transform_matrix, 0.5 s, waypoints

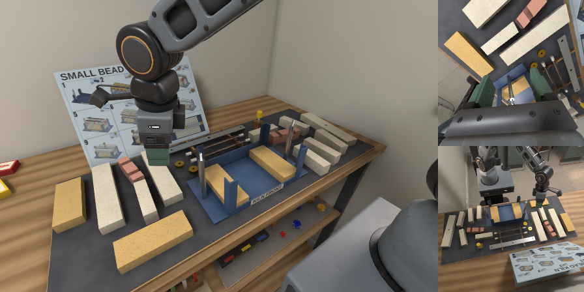R 458 288 179, 18 6 -98, 89 -43 14, 67. Base. Camera 109 361 410, 70 -43 -57, -53 -85 -1
matrix: 0.410 0.893 0.183 0.458 0.903 -0.426 0.056 0.288 0.128 0.142 -0.981 0.179; gripper: 0.067
base: 0.000 0.000 0.000

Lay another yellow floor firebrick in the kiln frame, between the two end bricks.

matrix: -0.291 0.905 0.309 0.491 0.955 0.294 0.036 0.369 -0.058 0.306 -0.950 0.157
base: 0.000 0.000 -0.001
